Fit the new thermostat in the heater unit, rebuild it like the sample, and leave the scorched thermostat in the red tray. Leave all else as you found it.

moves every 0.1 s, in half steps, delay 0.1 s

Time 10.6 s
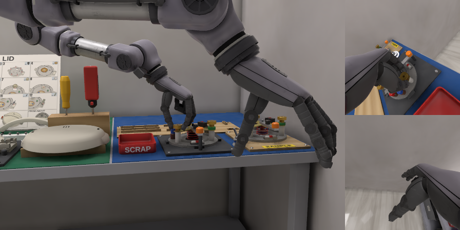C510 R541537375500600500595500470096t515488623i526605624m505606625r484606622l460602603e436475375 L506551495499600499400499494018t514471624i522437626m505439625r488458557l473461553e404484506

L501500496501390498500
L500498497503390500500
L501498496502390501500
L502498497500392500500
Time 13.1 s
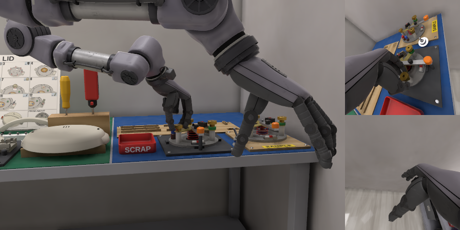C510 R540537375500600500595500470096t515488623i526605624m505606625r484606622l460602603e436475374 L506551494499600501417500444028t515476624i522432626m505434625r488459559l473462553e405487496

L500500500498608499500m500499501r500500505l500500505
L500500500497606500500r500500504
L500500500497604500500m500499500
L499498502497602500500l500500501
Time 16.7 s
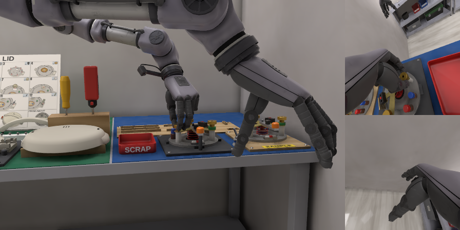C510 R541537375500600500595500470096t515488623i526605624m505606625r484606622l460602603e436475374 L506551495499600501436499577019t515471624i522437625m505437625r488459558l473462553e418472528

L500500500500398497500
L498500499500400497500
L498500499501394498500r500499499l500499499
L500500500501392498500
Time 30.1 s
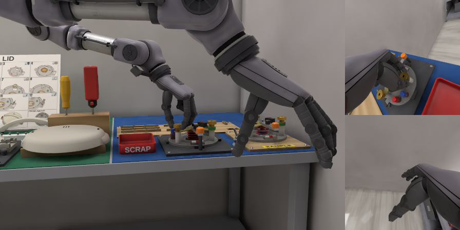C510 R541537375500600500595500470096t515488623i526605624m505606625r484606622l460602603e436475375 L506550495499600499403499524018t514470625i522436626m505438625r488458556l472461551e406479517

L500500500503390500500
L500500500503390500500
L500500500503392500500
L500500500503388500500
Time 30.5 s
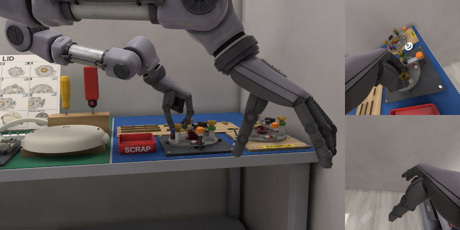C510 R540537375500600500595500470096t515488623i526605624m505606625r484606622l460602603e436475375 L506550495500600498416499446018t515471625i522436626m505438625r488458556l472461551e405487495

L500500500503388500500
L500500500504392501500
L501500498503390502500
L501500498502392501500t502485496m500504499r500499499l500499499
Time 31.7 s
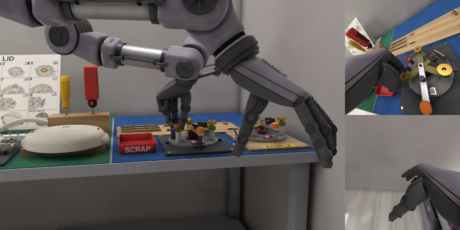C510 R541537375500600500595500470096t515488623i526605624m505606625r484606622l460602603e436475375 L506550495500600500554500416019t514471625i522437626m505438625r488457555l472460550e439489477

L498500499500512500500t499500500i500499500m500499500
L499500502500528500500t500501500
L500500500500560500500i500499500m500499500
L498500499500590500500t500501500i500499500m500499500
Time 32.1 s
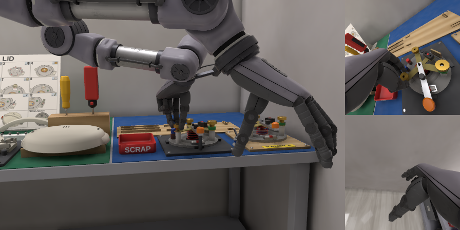C510 R541537375500600500595500470096t515488623i526605624m505606625r484606622l460602603e436475375 L506550495500600500532500405022t514473625i522435626m505436625r488457555l472460550e433490477

L497502500500604500500t500502500i500498500m500498500
L500500500500606500500t500504500i500495500m500495500r500501502l500501501
L500498500500610500500t500502500i500497500m500496500r500501505l500501504
L500500500500610497500r500501505l500501505
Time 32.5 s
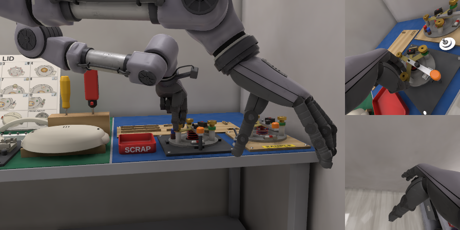C510 R541537374500600500595500470096t515488623i526605624m505606625r484606622l460602603e436475374 L506550494499600500455499411029t514476625i522431626m505432625r488458558l472461552e414491483

L499500502500610497500r500501505l500501505
L499500502498610499500t501499500r500501505l500501504
L500498500498610499500r500501504l500501504
L500498500498610499500r500501503
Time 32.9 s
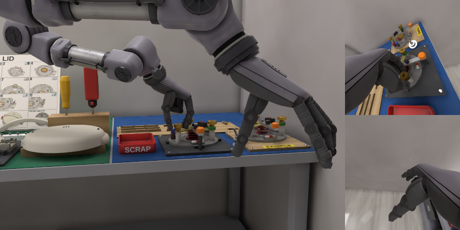C510 R540537375500600500595500470096t515488623i526605624m505606625r484606622l460602603e436475374 L506550495499600501404499472029t515475625i522431626m505432625r489459564l473462558e404485502

L500498500498604499500
L502498501498604499500
L502498501497600500500i500501499
L502500501499600502500
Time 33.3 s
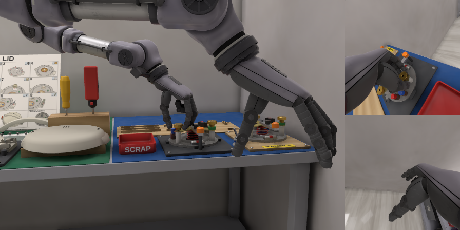C510 R540537375500600500595500470096t515488623i526605624m505606625r484606622l460602603e436475375 L505550495500600501412499547028t515475625i522431626m505432625r489460566l473462559e409476522

L503500500499600502500
L501498498497604500500
L501496498496604502500
L501496498498606503500
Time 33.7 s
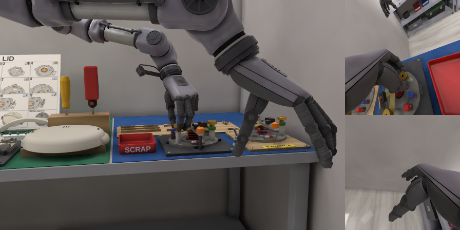C510 R540537375500600500595500470096t515488623i526605624m505606625r484606622l460602603e436475375 L505550495500600501469499595028t515475625i522432625m505432625r489460566l473462559e426472528

L503496500499608502500
L501498498499610502500
L501498498500608503500
L501498498500608503500
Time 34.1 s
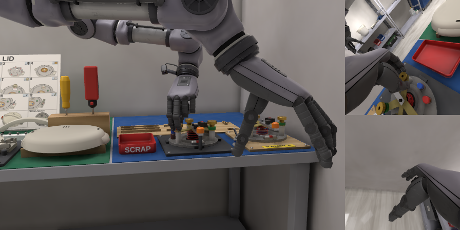C510 R541537375500600500595500470096t515488623i526605624m505606625r484606622l460602603e436475375 L506550495501600500546499589028t515475625i522432625m505432625r489460566l473462559e444477514

L501496498500582503500
L500496497500538503500
hold
hold
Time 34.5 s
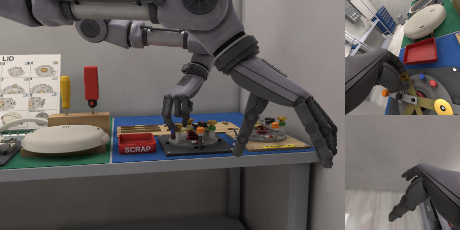C510 R540537375500600500595500470096t515488623i526605624m505606625r484606622l460602603e436475375 L506550495501600500576500565028t515475625i522432625m505432625r489460566l473462559e450479505

Lt500498499i500499500
Lt500494499i500502500m500504500
L500502500502498501500t500494500i500504501m500505500
Lt500501500i500504500m500505500
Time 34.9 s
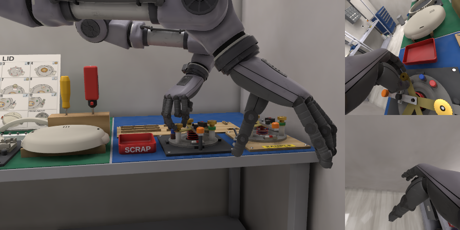C510 R541537375500600500595500470096t515488623i526605624m505606625r484606622l460602603e436475375 L506550495500600500575500566023t515472625i522433625m505435625r489460566l473462559e451479505

L498500499500498500500t500501500i500505500m500505500
Li499506500m500501500
L500500500500496500500
L502500501500490500500t500495499i500501499m500502499
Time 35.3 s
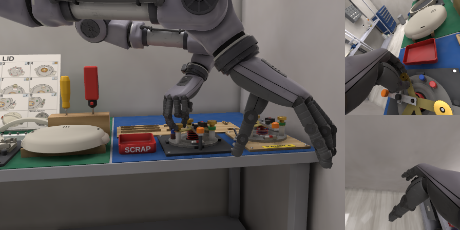C510 R540537375500600500595500470096t515488623i526605624m505606625r484606622l460602603e436475375 L505550494500600500574500567022t515474625i522437626m505437626r489460566l473462559e450479505

L502500501500476500500t501490498i500503498m500505498r500500498l500500498
L502500501500442500500t501491498r500500497
L502500501498410499500t501491498i500504499r500500497l500500497
L499500502498396499500t501490497i500505498m500505498r500500497
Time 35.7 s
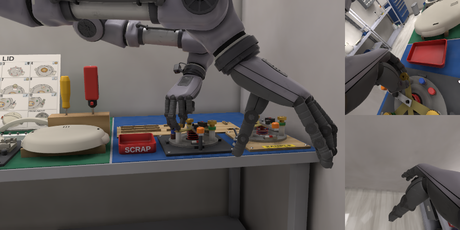C510 R541537375500600500595500470096t515488623i526605624m505606625r484606622l460602603e436475374 L506550494500600501541499591019t515472624i522437625m505438625r489460563l473462557e443477515

L499500502498392499500t501489497i500506498m500506498r500500497l500500498
L499500502498392499500t502489497m500507497l500500498
L499500502498390499500t502488497i499507498r500499497l500500498
L499500502500394497500l500499498
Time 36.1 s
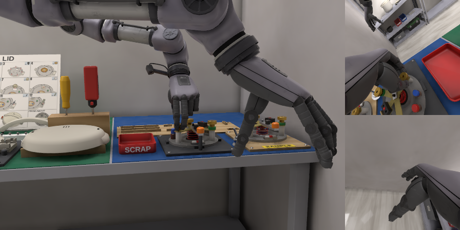C510 R541537375500600500595500470096t515488623i526605624m505606625r484606622l460602603e436475374 L506550495499600501463499593019t515471624i522437625m505438625r489459559l473462554e426472528

L500498500500394497500r500499497l500499498
L500498500500400497500r500499498l500499498
L500498500500402497500
L498500499501398498500
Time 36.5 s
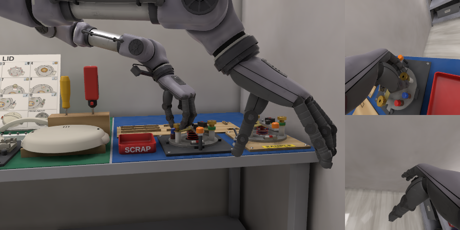C510 R540537375500600500595500470096t515488623i526605624m505606625r484606622l460602603e436475374 L506550495499600499409499541019t515471624i522437625m505438625r488458557l473461552e409476521

L500500500501394498500t502488497r500499499l500499499
L500498500503394500500
L500498500503390500500
L500498500503390500500
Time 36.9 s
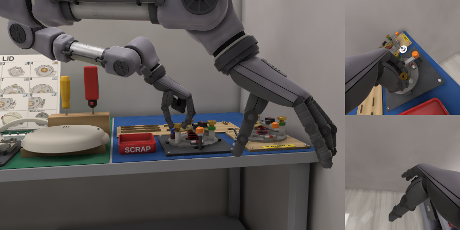C510 R541537375500600500595500470096t515488623i526605624m505606625r484606622l460602603e436475375 L506550495499600499407499464019t515471624i522437625m505438625r488457556l472460551e404486500

L498498499503390500500
L500498497503390500500
L501498498503390500500
L501498498502392501500
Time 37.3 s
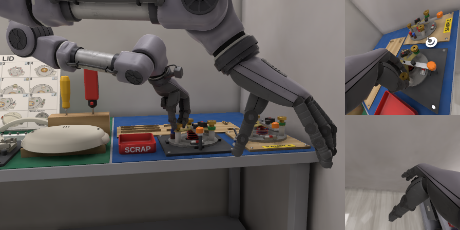C510 R540537375500600500595500470096t515488623i526605624m505606625r484606622l460602603e436475375 L506550495501600499463499407019t515471624i522437625m505438625r488457556l472460551e415491483

L498498499500392503500
L498498499500390503500
L500498497500392503500
L501498498502422504500
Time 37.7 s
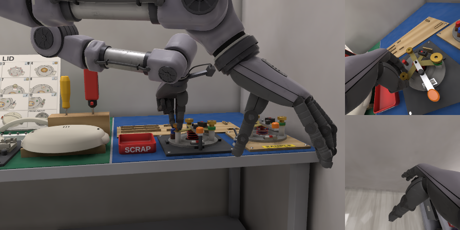C510 R541537375500600500595500470096t515488623i526605624m505606625r484606622l460602603e436475375 L506550495501600499541499409019t515471624i522437625m505438625r488457556l472460551e435490477

hold
L498498499502494501500
hold
Lt502489497i499506498m500506498
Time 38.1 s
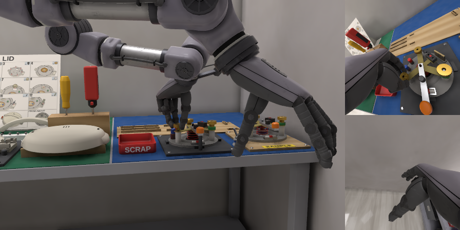C510 R541537375500600500595500470096t515488623i526605624m505606625r484606622l460602603e436475375 L506550495500600500554500416019t515471624i522437625m505438625r488457556l472460551e439489477

Lt501495499i500503499m500503499
Lt499500500i500499500m500499500
L500498500500510500500t500501500
L500500500500522500500i500499500m500499500
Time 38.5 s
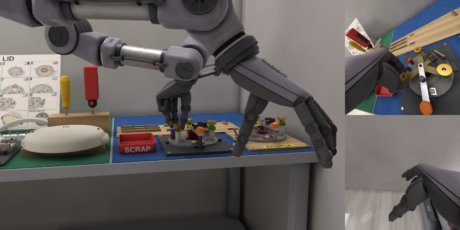C510 R541537375500600500595500470096t515488623i526605624m505606625r484606622l460602603e436475375 L506550495500600500551500414022t515473624i522435625m505436625r488457556l472460551e438489477

L500500500500548500500t500501500m500499500
L500500500499582502500t500502500i500498500m500498500
L497502500500604500500t500503500i500498500m500497500
L497500500501608498500t500501500i500498500
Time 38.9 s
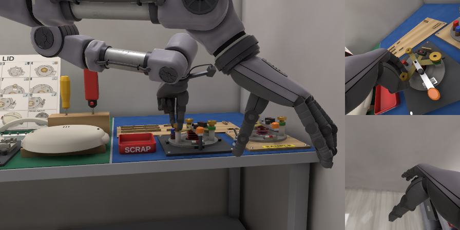C510 R541537374500600500595500470096t515488623i526605624m505606625r484606622l460602603e436475374 L506550495499600500499500400026t515475624i522434625m505434625r488457556l472460551e425491478

L500500500500606500500m500498500r500502504l500501504
L502500501498608499500i500499500r500501505l501502505
L502500501500608497500m500499500r500500506l501502506
L497500500500610497500i500499500r500501506l500501504
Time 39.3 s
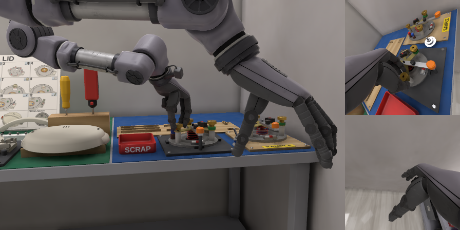C510 R541537375500600500595500470096t515488623i526605624m505606625r484606622l460602603e436475374 L506550495499600501427500432027t515475624i522432625m505432625r488458561l473462556e408489490

L500500500498608499500l500500503
L502498501498610499500r500501503
L502498501497606500500l500500501
L500498500497604500500
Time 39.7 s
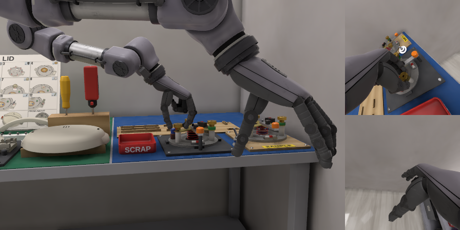C510 R540537375500600500595500470096t515488623i526605624m505606625r484606622l460602603e436475375 L506550494499600501400499505028t515475624i522432625m505432625r489460565l473462559e404482510

L500498500497602500500
L502500501497598500500
L502500501499600502500
L502498501499600502500
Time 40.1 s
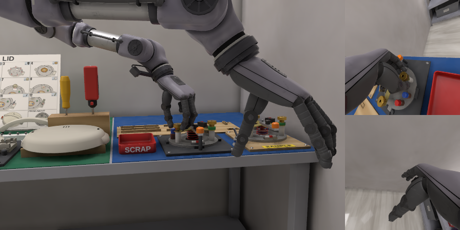C510 R541537375500600500595500470096t515488623i526605624m505606625r484606622l460602603e436475375 L505550495500600502431499572028t515475624i522432625m505432625r489459566l473462559e416473527

L500496500496602502500
L503496500496606502500
L503498500499606502500
L501498498500608503500
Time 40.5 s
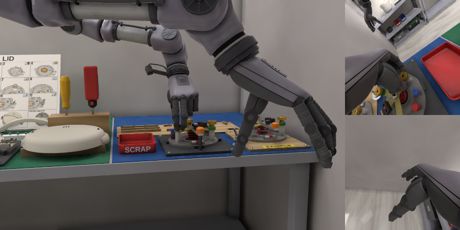C510 R541537375500600500595500470096t515488623i526605624m505606625r484606622l460602603e436475375 L506550495501600501501499600028t515475624i522432625m505432625r489459566l473462559e434473524

L500498500500610503500
L501498498499608504500
L500496497501590506500
L501496496502552504500
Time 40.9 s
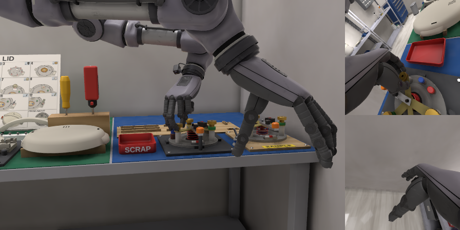C510 R541537375500600500595500470096t515488623i526605624m505606625r484606622l460602603e436475375 L506550494501600499570500571028t515475624i522432625m505432625r489459566l473462559e449479507

hold
hold
hold
Lt500497500i500502500m500503500
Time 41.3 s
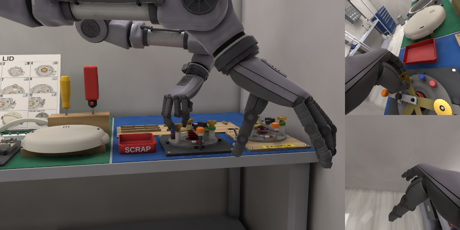C510 R541537375500600500595500470096t515488623i526605624m505606625r484606622l460602603e436475375 L506550494500600500575500566028t515475624i522432625m505432625r489459566l473462559e451479504

Lt500495500i500505500m500505500
L500500500500498500500m500505500
Lt499500500i500505500m500505500
L499500502500498500500i500501500m500503500
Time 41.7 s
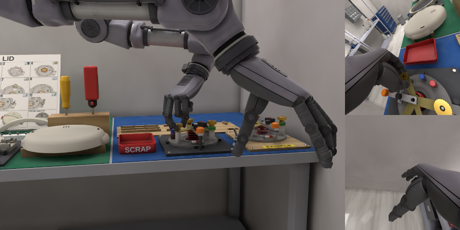C510 R541537375500600500595500470096t515488623i526605624m505606625r484606622l460602603e436475375 L506550494500600500575500567021t515473625i522435626m505437626r489459566l473462559e451479505

L500500500500496500500t500494499i500502500m500502499
L502500501500490500500t501488497i500504499m500503498r500500498l500500498
L500500500500476500500r500500497
L499500502498442499500i500506498m500505498l500500497
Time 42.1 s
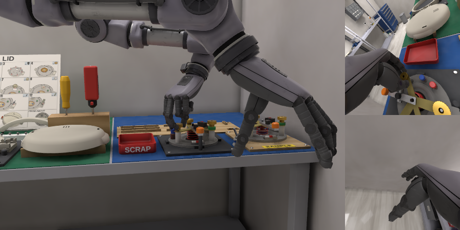C510 R541537375500600500595500470096t515488623i526605624m505606625r484606622l460602603e436475375 L506550494500600501568500573019t515471624i522436626m505437625r489459564l473462558e449479507

L499500502498410499500r500500497
L499500502500396500500t502489497m500505498r500500497l500500498
L500500500500394500500t503487497i499507498m500506498l500500498
L499500502498392499500t503486497m500507498r500499497l500500498
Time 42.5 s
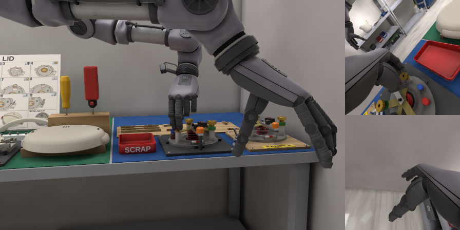C510 R541537375500600500595500470096t515488623i526605624m505606625r484606622l460602603e436475374 L506550495499600501502499600019t515471624i522436625m505437625r489459560l473462555e435474523

L499500502498392496500l500499498
L497500500500394497500i499508498r500499497l500499498
L498500499498396499500
L498500499500398497500t502487496r500499498l500499498
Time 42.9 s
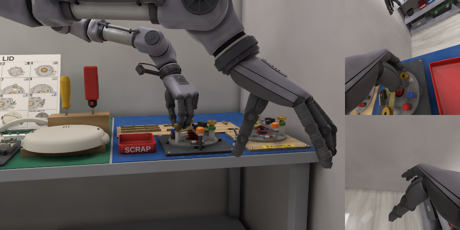C510 R541537375500600500595500470096t515488623i526605624m505606625r484606622l460602603e436475374 L506550495498600500430499572018t515470625i522436626m505438626r488458557l473461553e417472528

L498500499500400497500
L498500499501398498500
L501500498501394498500
L501500498501392498500
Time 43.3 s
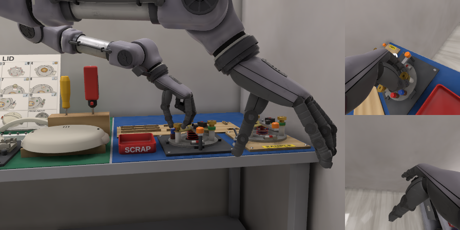C510 R541537375500600500595500470096t515488623i526605624m505606625r484606622l460602603e436475375 L506550495499600499400499504018t515470624i522436626m505438626r488457556l472460551e404481511

L501498498503390500500
L501498498503392500500
L501498498503390500500
L500498500503392500500
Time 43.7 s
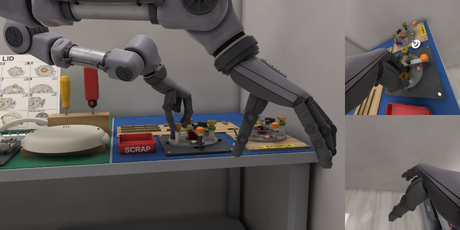C510 R540537375500600500595500470096t515488623i526605624m505606625r484606622l460602603e436475375 L506550495500600498429499430018t516470624i522436626m505438626r488457556l472460551e408489491

L501498498503390500500
L501498498502392501500
L501498498500392503500
L502498501500390503500
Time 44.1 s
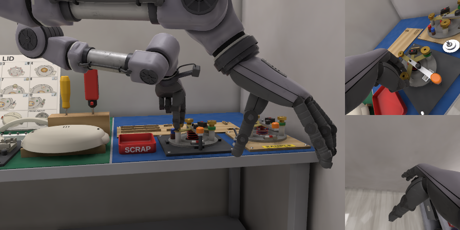C510 R540537375500600500595500470096t515488623i526605624m505606625r484606622l460602603e436475375 L506550494501600499502499400018t516470624i522436626m505438626r488457556l472460551e425491479

L502498501503392502500
L500496500503426502500
L500494500500468503500
hold
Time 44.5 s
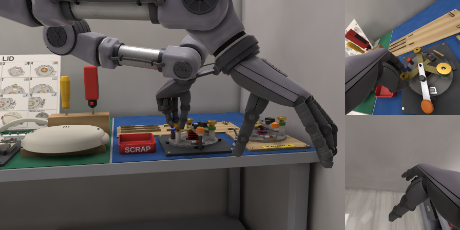C510 R541537375500600500595500470096t515488623i526605624m505606625r484606622l460602603e436475375 L506549494501600500554500416018t516471624i522436626m505438625r488457556l472460551e439489477

L500496500
hold
L502496501
hold
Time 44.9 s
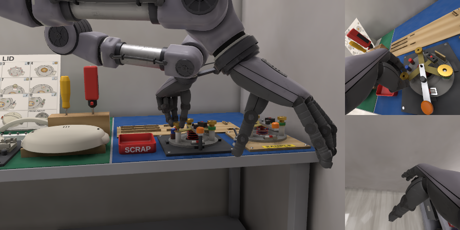C510 R541537375500600500595500470096t515488623i526605624m505606625r484606622l460602603e436475375 L506549495500600500554500416018t516471624i522436626m505438625r488457556l472460551e439489477

L500498500
hold
hold
L500482500500508500500
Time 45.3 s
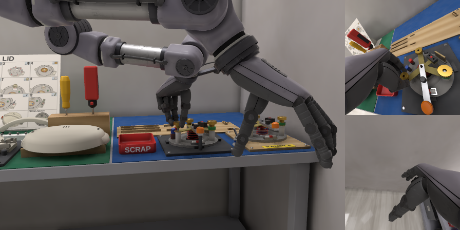C510 R541537375500600500595500470096t515488623i526605624m505606625r484606622l460602603e436475375 L506548495500600500554500416018t516471624i522436626m505438625r488457556l472460551e439489477

L500464503500520500500
L502460527500538500500
L506466555500552500500t500487496l500499499
L511480583500556500500
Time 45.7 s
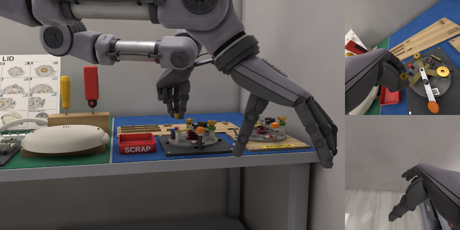C510 R541537374500600500595500470096t515488623i526605624m505606625r484606622l460602603e436475374 L506541500500600499530499405018t516471624i522436626m505438625r488457556l472460551e433490483

L513494600500554500500
L514500605501552498500
L514500608501552498500
L514508605500550500500
